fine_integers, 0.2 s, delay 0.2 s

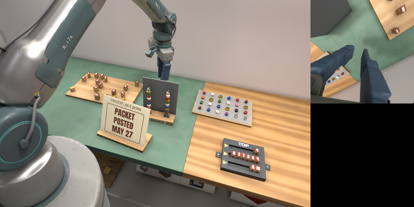R 606 -323 130, 0 0 -100, 94 35 0, 23. Base. Camera -249 -298 686, 76 0 -65, 2 -100 2
60559,-32285,12965,17952,25757,48,2296,0,0,0

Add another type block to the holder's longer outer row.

60539,-20142,11064,16425,26851,24,2296,13,-22,-1
